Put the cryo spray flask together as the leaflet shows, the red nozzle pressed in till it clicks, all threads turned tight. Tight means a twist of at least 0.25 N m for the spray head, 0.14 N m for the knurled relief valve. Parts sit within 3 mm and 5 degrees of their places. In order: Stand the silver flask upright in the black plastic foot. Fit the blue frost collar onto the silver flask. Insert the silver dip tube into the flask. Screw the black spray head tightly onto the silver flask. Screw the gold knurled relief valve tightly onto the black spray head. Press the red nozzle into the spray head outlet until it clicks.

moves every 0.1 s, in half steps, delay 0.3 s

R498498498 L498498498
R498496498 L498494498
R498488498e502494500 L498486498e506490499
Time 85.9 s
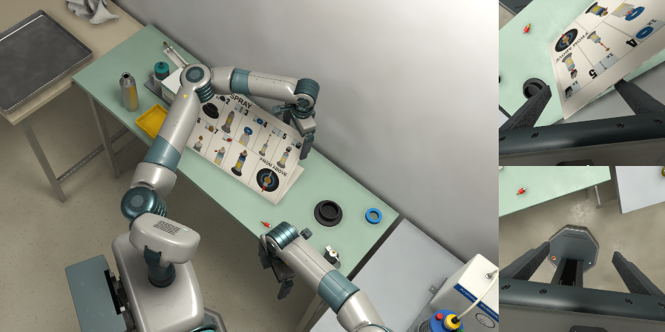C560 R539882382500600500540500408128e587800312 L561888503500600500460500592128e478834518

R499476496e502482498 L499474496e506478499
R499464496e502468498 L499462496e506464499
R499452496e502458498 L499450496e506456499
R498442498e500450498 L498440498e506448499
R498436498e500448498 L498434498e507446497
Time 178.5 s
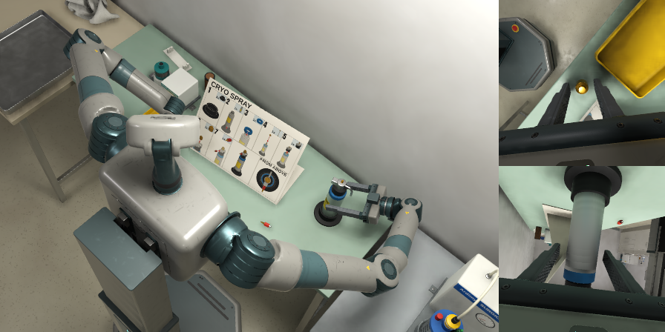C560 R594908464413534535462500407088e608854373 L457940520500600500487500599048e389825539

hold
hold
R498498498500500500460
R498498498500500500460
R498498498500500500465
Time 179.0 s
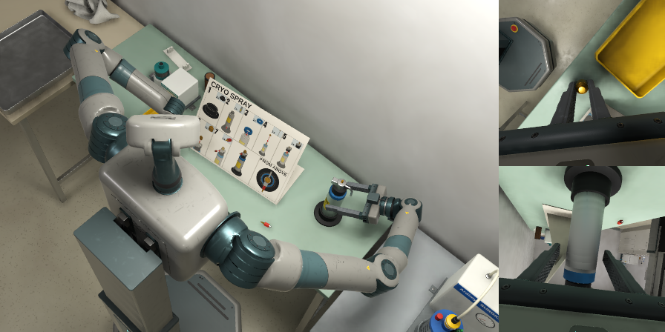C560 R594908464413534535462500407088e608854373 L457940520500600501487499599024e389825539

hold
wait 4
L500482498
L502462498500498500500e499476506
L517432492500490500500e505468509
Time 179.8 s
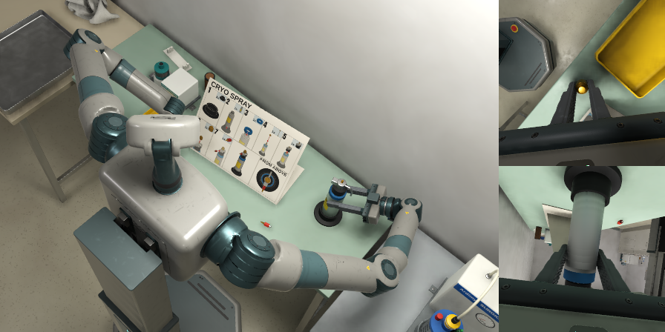C560 R594908464413534535462500407057e608854373 L457940520500600500487500599024e389825539

L537412483500478502500
L567412469498462502500
L593422457498448500500
L610432451500438500500
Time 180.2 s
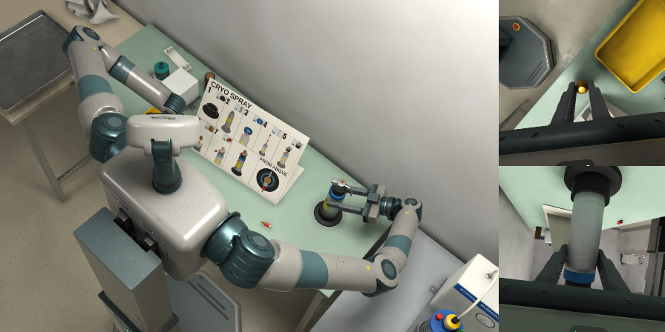C560 R594908464413534535462500407057e608854373 L458933520500600501483499599024e388822539

L617436448500434500500
L618438448500432500500e628514522
L618438448500432500500e631508519
L618438448500432500500e634504513
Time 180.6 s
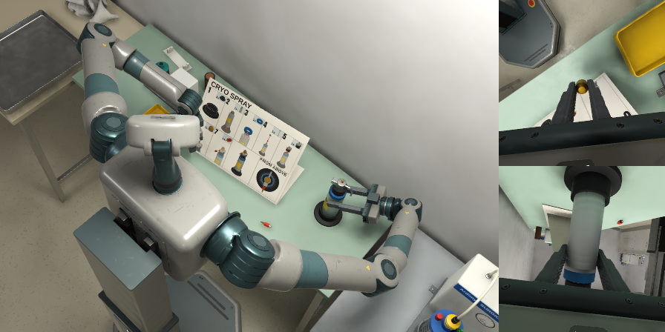C560 R594908464413534535462500407057e608854373 L473920513500600500455500589024e398821543

L617438448500432500500e632500507
L617438448500432498500
L617438448500432498500
L618436448500432498500
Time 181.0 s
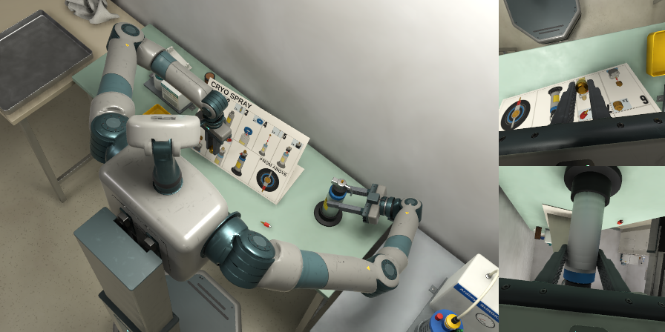C560 R594908464413534535462500407057e608854373 L494910505499600500424499565024e420823546

L617438448500432500500
L617438448500432500500
L617438448500432498500e626484467
L617436448500432498500e622478463
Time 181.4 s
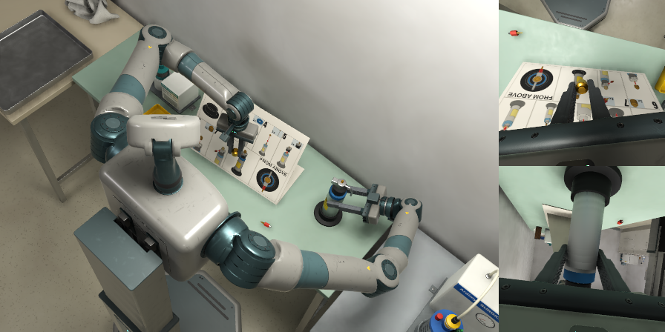C560 R594908464413534535462500407057e608854373 L513900497500600500405500531024e442823545

L617436448500432498500e621474457
L617438448500434498500
L618442448500436498500
L620446448500442498500
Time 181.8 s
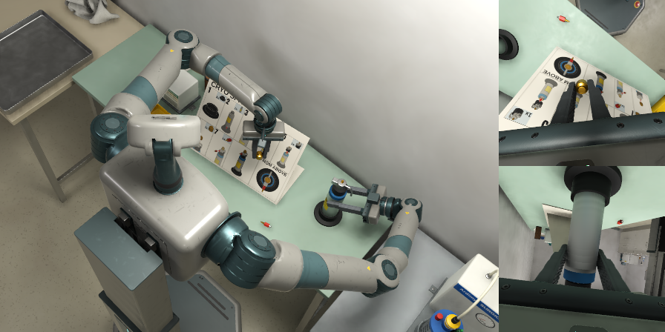C560 R594908464413534535462500407057e608854373 L533890489499600500400499492024e464821540

L620452448500448498500
L623460447500458498500
L623468445500466498500
L625476445500476498500e600482409
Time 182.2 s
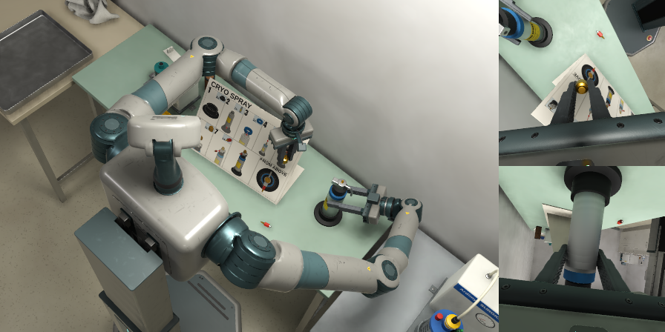C560 R594908464413533535462500407057e608855373 L556880479499600500411499454024e488816528

L627484445500484498500e599476401
L627490447
L618496450
L597498459
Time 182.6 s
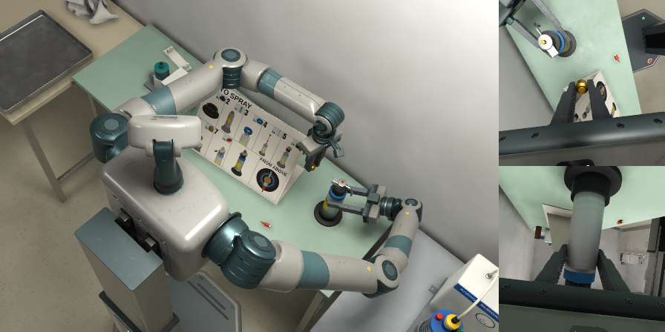C560 R594908464413533535462500407057e608855373 L575876471499600499420498440024e501814517

L569498471
L538498485
hold
hold
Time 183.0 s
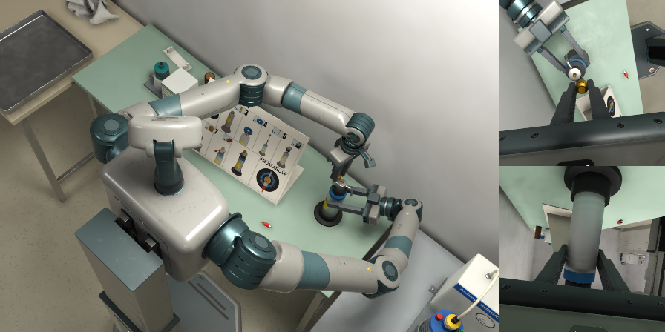C560 R594908464413533535462500407057e608855373 L596875462498600499421498438024e518810497

L498498500
hold
hold
hold
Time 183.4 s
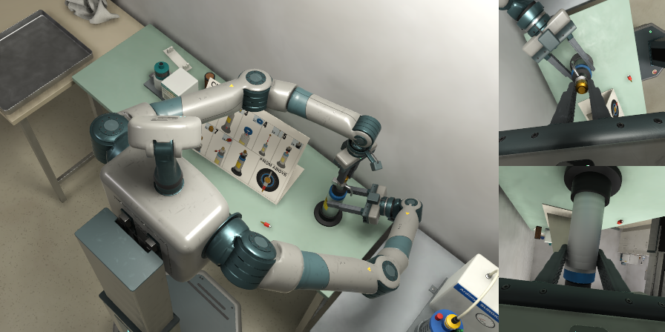C560 R594908464413534535462500407057e608855373 L598875462500600500421499439024e519810495

hold
L494498501
L492498501
hold
hold
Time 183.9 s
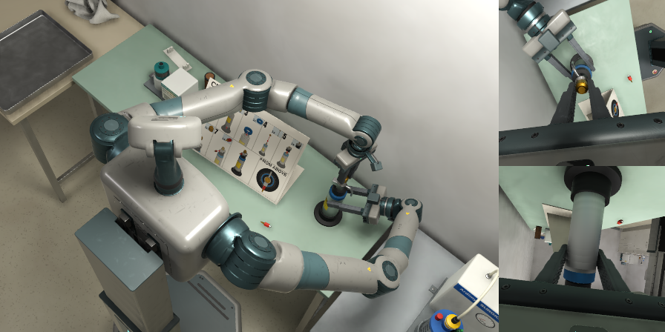C560 R594908464413533535462500407057e608855373 L598875462499600500421499439024e520810495

hold
hold
L498502500
L500508500
L500510500
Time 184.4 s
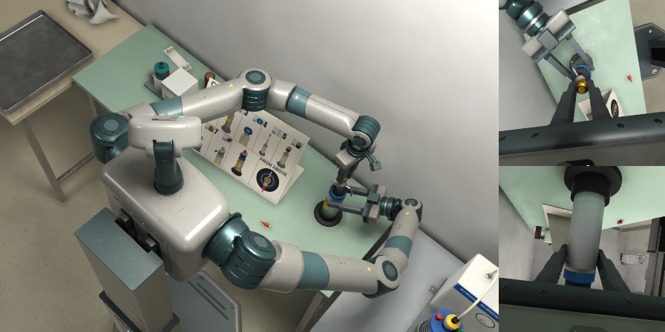C560 R594908464413533535462500407057e608855373 L598875462499600500421499439024e519810495

L498510500
L496512499
L496514499
L496514499
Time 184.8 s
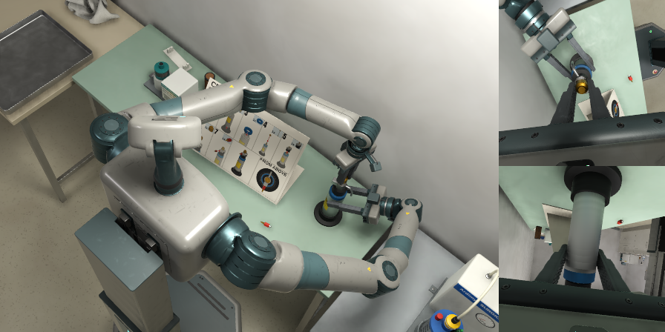C560 R594908464413533535462500407057e608855373 L598877462499600500421499439024e519811495

L496512499
hold
hold
L496502499500546500500
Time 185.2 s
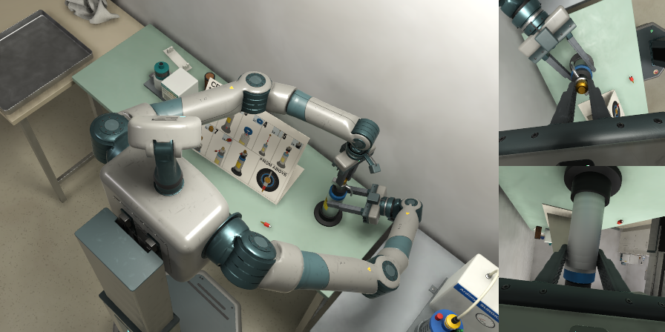C560 R594908464413534535462500407057e608855373 L598879462499600500421499439024e519813495

L498502500500592500500e503494494
L498502500500626500500
L498502500500638500500
L496502499500642500500e503492496
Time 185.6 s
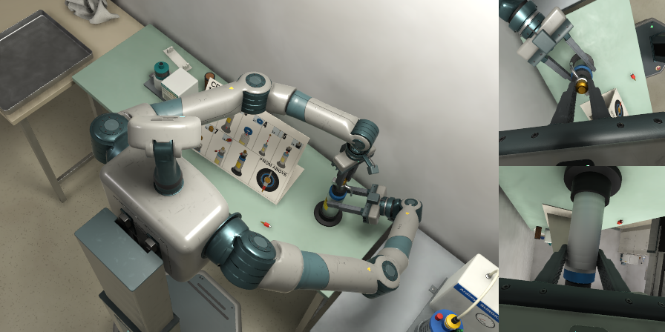C560 R594908464413534535462500407057e608855373 L598880462500600500414500449024e519813495

L496500499500644500500
L496500499500644500500
L496500499500644500500
L496500499500644500500e505496495
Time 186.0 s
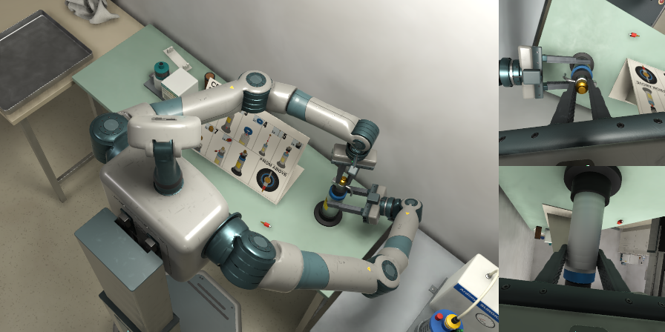C560 R594908464413534535462500407057e608855373 L598880462500600500406499534024e519811495

L496500499500644500500
L496500497500644500500
L496500497500644500500e505492495
L496500499500644500500
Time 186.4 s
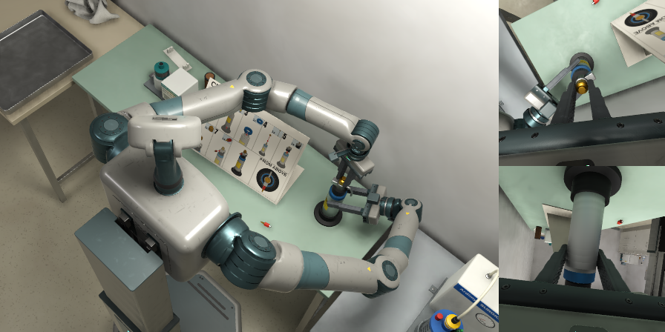C560 R594908464413534536462500407057e608854373 L598880462500600500461500592024e519810495

L496500499500644502500
L496500499500644502500
L496500499500644500500e503494496
L496500499500644500500
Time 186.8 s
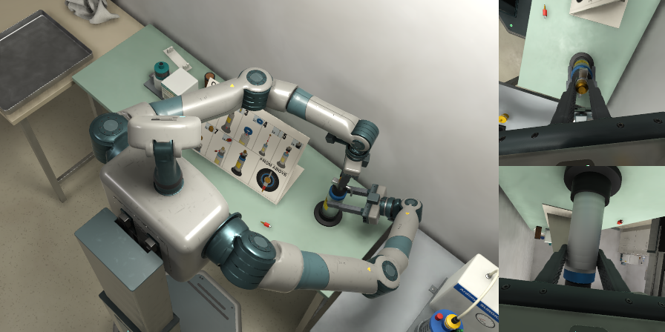C560 R594908464413534536462500407057e608855373 L598880462500600500532500595024e519809495

L496500499500642500500
L496500499500642502500
L496500499500642502500
L496498499500644502500e503500492
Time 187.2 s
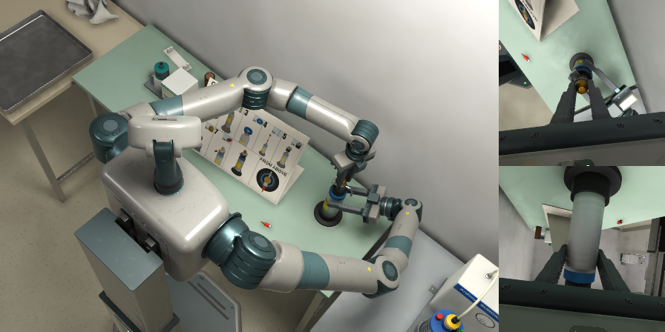C560 R594908464413534536462500407057e608855373 L598880462500600500592500540024e519808495

L496498499500644502500
L496498499500642500500e505492495
L496498499500642500500
L496498499500642500500
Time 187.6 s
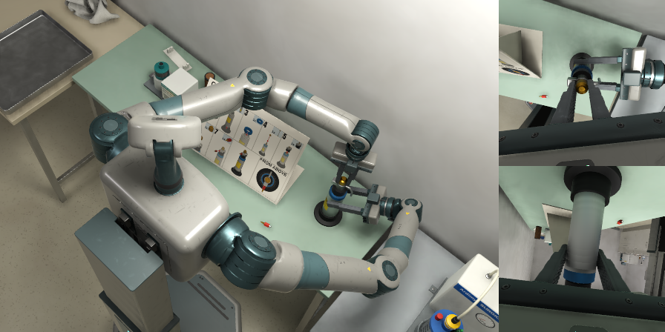C560 R594908464413533535462500407057e608855373 L598880462500600500592500460024e520808495

L496498499500636502500
L496498501500598502500
L496498501500554500500
hold
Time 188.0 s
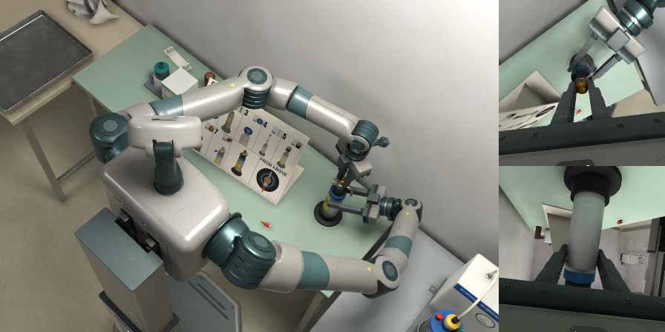C560 R594908464413534536462500407057e608855373 L598880462500600500534500406024e520807495

L496498499
hold
hold
L496498499500500500513
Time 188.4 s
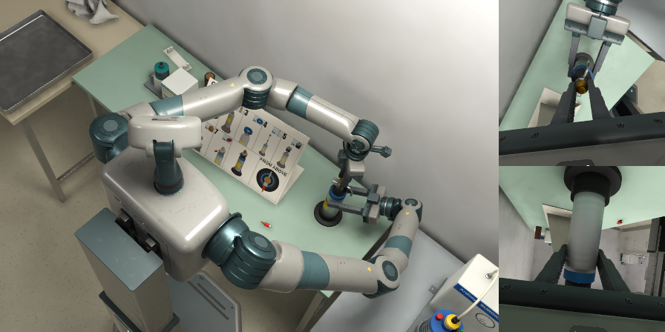C560 R594908464413534535462500407057e608855373 L598880462500600500501500400024e519807495

hold
hold
hold
L496498499500474500500e505498493
L496498499500430500500
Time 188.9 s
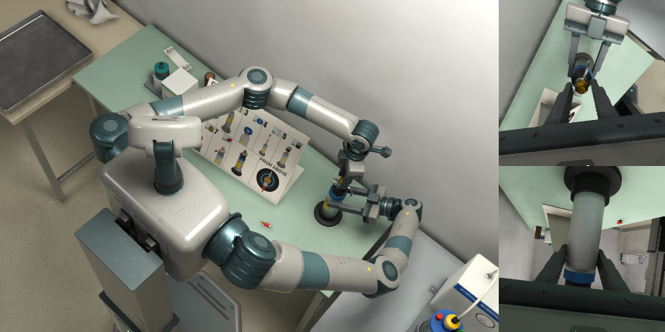C560 R594908464413534535462500407057e608855373 L598880462500600500501500400037e519807495

L498498500500390500500
L496498499500368500500e505504493
L496498499502358500500
L496498499502356500500
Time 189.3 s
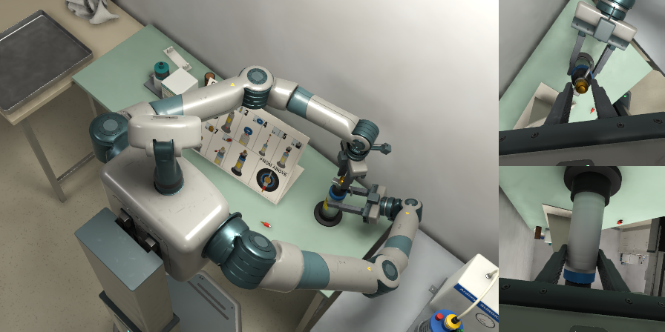C560 R594908464413534535462500407057e608854373 L598880462499600500523500403037e520807495

L496498499502354500500e501506494
L498498500500354498500
L498498500500354498500e503502496
L498498500500356498500
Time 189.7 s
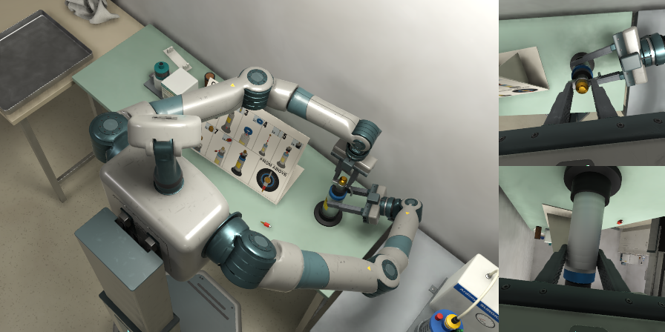C560 R594908464413534535462500407057e608854373 L598880462499600500591501459037e520808495

L496498499500356500500
L496498499500354500500e505506493
L496498499500354500500
L496498499500354500500
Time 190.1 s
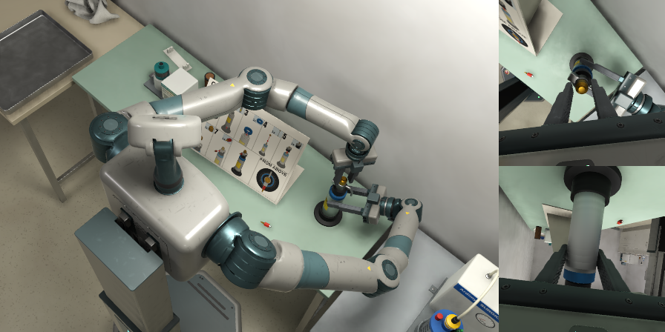C560 R594908464413534535462500407057e608854373 L598880462500600500595500530037e519808495

L496498499500356500500e505506493
L496498499500356500500
L496498499502354500500e503504492
L496498499500354500500
